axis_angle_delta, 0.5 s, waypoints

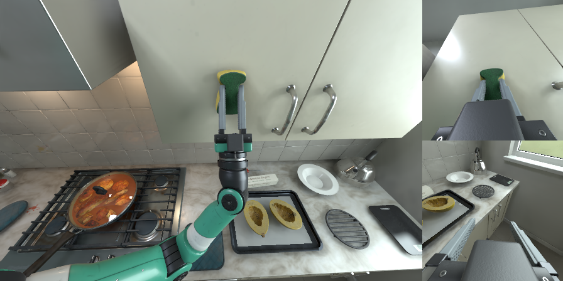R 534 -200 1112, 84 0 -54, 0 -100 0, 80. L 465 302 1600, 35 54 77, 84 -54 0, 30. Base. Head 55 41. Camera 248 69 1727, 43 62 -66, 82 -57 0

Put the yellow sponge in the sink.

right position: 0.0 0.1 0.0
left position: 0.2 0.4 -0.8; rotation: -0.82 0.52 0.23 0.3; gripper: 2.7
base: 0.0 0.0 0.0
